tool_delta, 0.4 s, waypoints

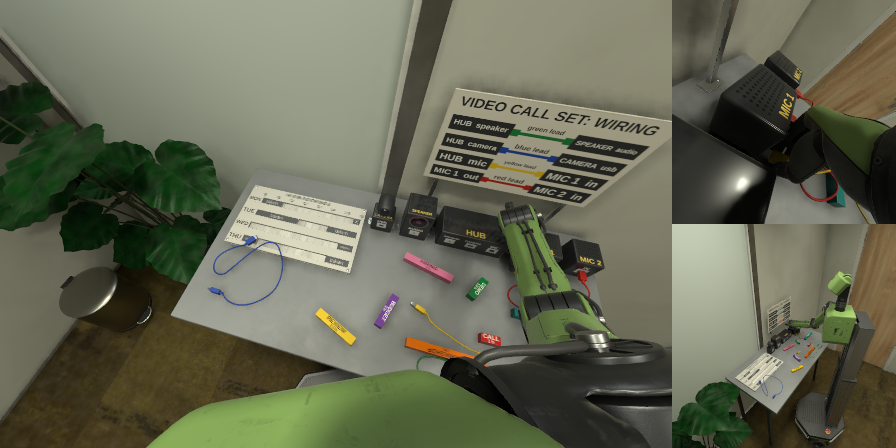R 521 749 325, -4 100 -8, 94 1 -34, 12, tips 15 33 124, 24 60 126, 6 60 125, -10 41 60. Base. Head -9 57. Camera 760, 0 84 54, 100 0 0

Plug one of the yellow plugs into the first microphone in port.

R492500486497500500488t502520493i498489496m500491496r500501497 B500500500 E501500
